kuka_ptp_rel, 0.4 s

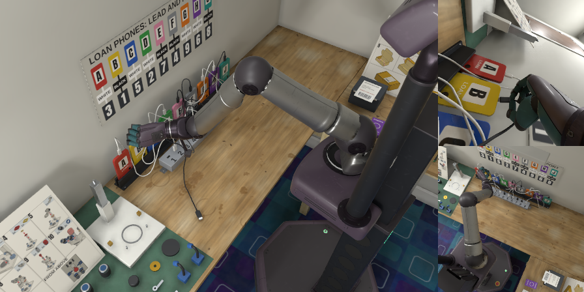R joints -36 59 -13 91 -22 -59 -51, 661 368 178, 95 19 -25, -15 97 18, 0, tips 15 40 104, 20 51 106, 7 43 68, -10 40 61, -21 40 55. Torso joints 685. Base. Camera -175 811 1168, 45 -47 -76, -72 -69 0

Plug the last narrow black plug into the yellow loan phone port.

PTP_REL {A1 -0.03, A2 0.12, A3 0.04, A4 -0.17, A5 0.07, A6 0.08, A7 -0.02}
SET_middle({middle_x 0.0, middle_y 0.1, middle_z -2.9})
SET_ring({ring_x 0.1, ring_y 0.9, ring_z -1.5})
SET_little({little_x -0.3, little_y 1.1, little_z -2.0})
